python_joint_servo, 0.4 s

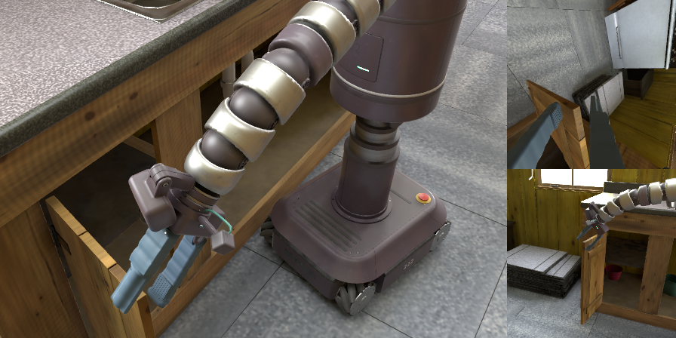R joints -43 34 15 2 -12 11 108, 904 228 748, 70 -3 -72, 72 9 69, 66. Torso joints 149. Camera 1058 699 1416, -49 -57 -66, -76 64 1
arm.servo_j([-0.752, 0.588, 0.269, 0.028, -0.210, 0.185, 1.889])
arm.gripper.move(0.066)
torso.move(0.149)

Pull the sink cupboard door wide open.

arm.servo_j([-0.779, 0.553, 0.234, 0.022, -0.337, 0.232, 2.000])
arm.gripper.move(0.080)
torso.move(0.152)
